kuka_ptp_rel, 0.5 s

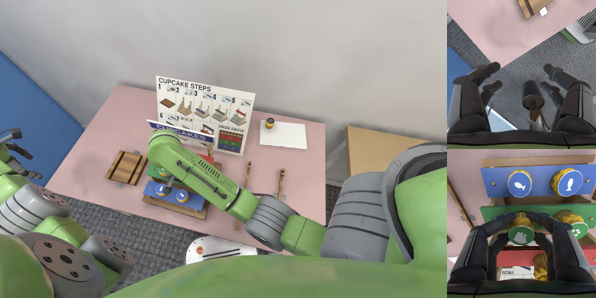R joints -47 -21 70 60 47 -138 34, 366 81 162, 8 -4 -100, 44 90 0, 16, tips 18 -16 146, 18 16 146, -18 16 146, -18 -17 147. L joints 45 11 73 27 58 -145 45, 434 555 265, 0 0 -100, -85 -53 0, 71, tips 18 44 146, 18 -43 146, -18 -44 147, -18 44 146. Torso joints 761. Base. Camera 97 -9 829, 47 -8 -88, -17 -98 0

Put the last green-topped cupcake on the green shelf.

R: PTP_REL {A1 0.05, A2 0.11, A3 -1.40, A4 0.36, A5 -1.17, A6 1.70, A7 -1.16}
R: GRIP(14.9)
L: GRIP(72.1)
